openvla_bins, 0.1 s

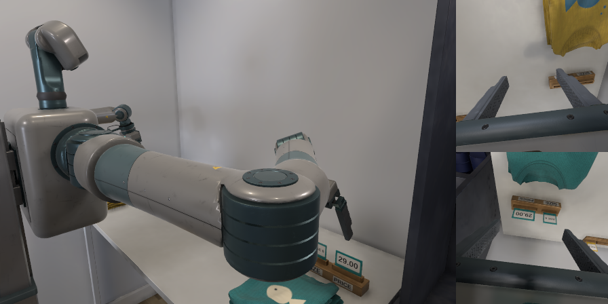R 249 191 770, 41 74 53, -67 -15 73, 128. L -434 57 1433, 19 91 36, -66 -15 73, 97. Base. Camera 582, -2 -97 -22

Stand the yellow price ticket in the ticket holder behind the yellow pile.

128 128 128 128 128 128 255 145 129 127 131 129 124 191 128 128 128
